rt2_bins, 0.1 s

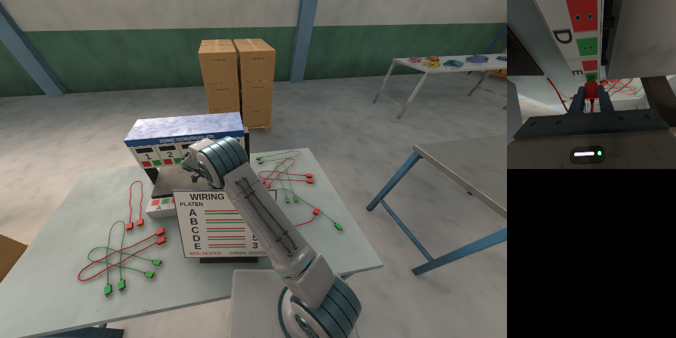R 541 272 129, 11 -63 -77, 98 18 0, 24. Base. Camera 5 151 766, 71 1 -70, 1 -100 0

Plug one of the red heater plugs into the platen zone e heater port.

0 128 128 123 128 128 128 255 128 128 128
